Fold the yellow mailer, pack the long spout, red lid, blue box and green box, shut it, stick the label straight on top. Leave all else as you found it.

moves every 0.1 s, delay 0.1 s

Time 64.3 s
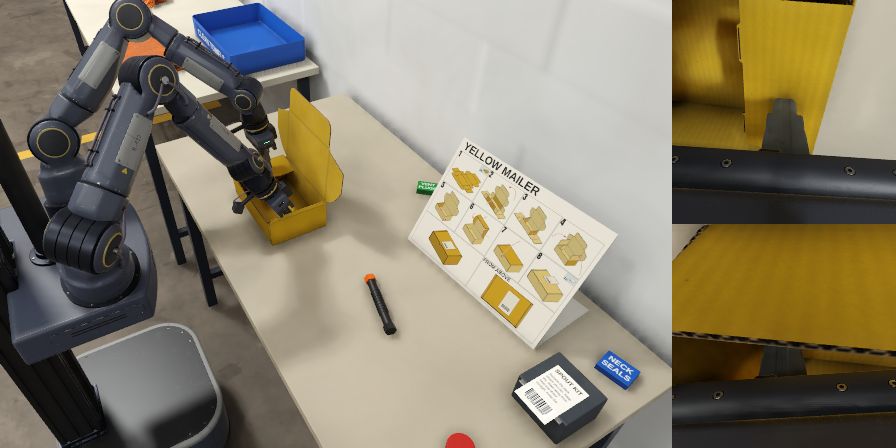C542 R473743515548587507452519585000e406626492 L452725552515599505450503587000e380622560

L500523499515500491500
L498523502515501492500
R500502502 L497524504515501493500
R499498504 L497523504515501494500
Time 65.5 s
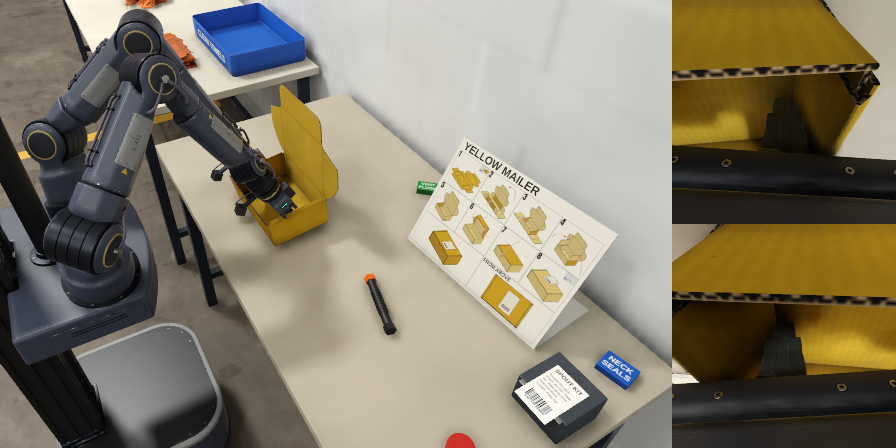C542 R476740512548587511451517585000e409623489 L449740557535587535452485586000e392619531

R507506485 L491508517
R506509485 L491512517
R506512486 L491516517
R505515486 L491518517
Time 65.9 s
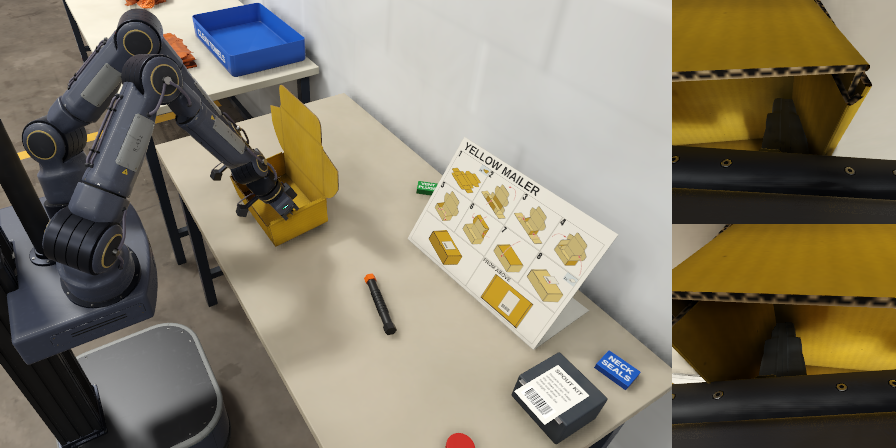C542 R476741511548588509451518585000e411624488 L449740557535587534453485587000e393620532

R504515488 L491518515
R502514491 L493516513
R501513493 L494514510
R499513495 L495514508
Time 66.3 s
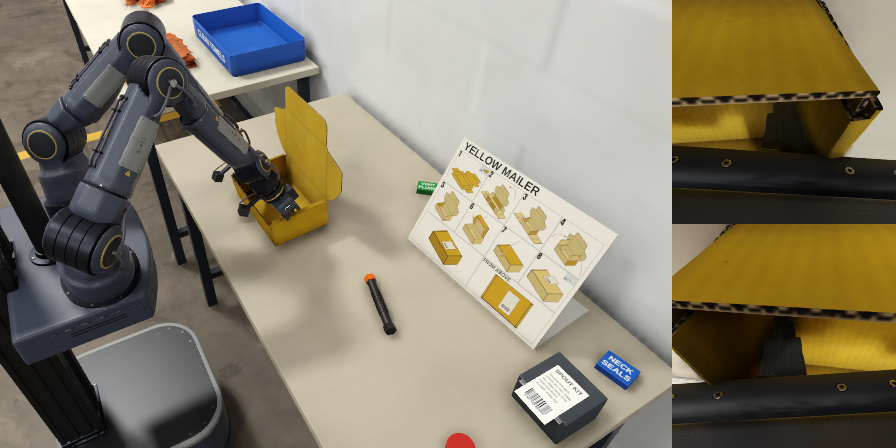C542 R477742511546588507450520584000e412625488 L449742557534588533450487586000e393621533

R499513496505501497500 L497513508
R498512496
L497512508
hold
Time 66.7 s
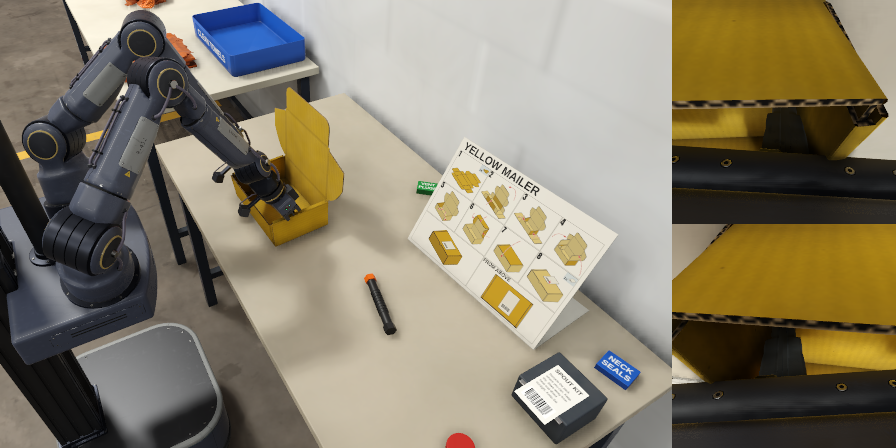C542 R477743512546588507450520584000e412625488 L449743557533589532448488585000e393622536

R498510495 L497511508
R497502498505499497500 L498504502507503501500
R497492500504498497500 L498494496507501501500
R501490496504498497500 L500490498
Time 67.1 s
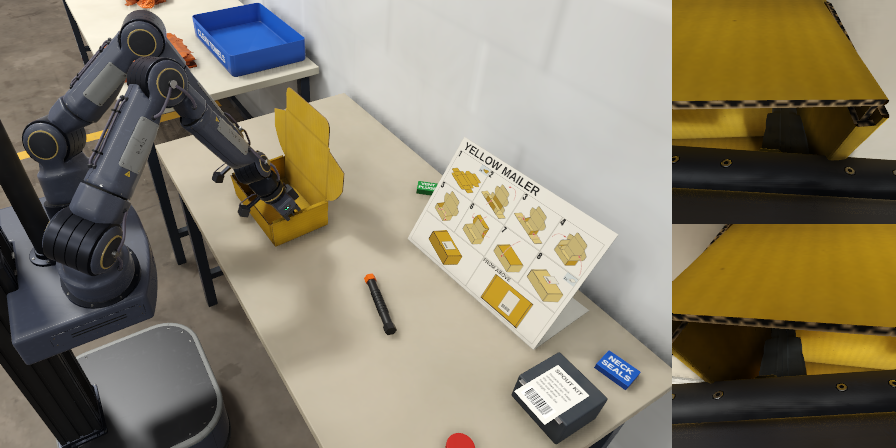C542 R476742512546588508449519584000e411624488 L447743557530590532447487584000e392621535

R507493489 L502491504507502497500
R509498485 L498496509
R509499484 L494498513
R508501485 L491500516
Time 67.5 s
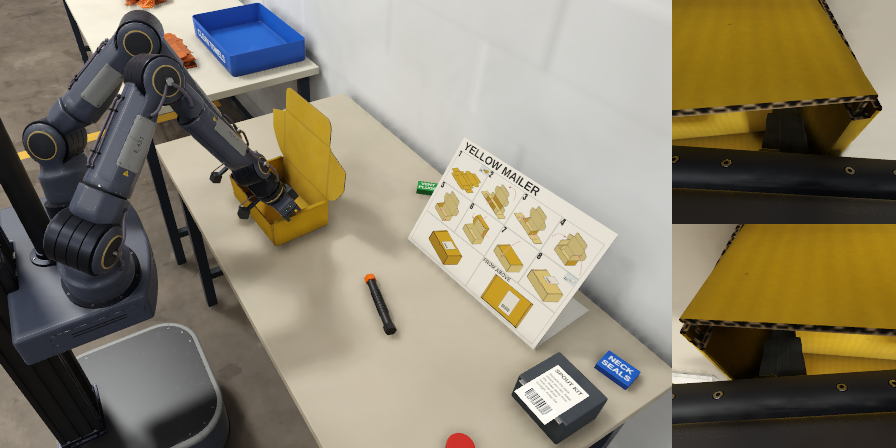C542 R477740510548587513448517584000e411622486 L448741556532588536450484585000e392620531

R507503485 L491502515
R507507485 L492504515
R507510486 L492506515
R507512486 L491507515
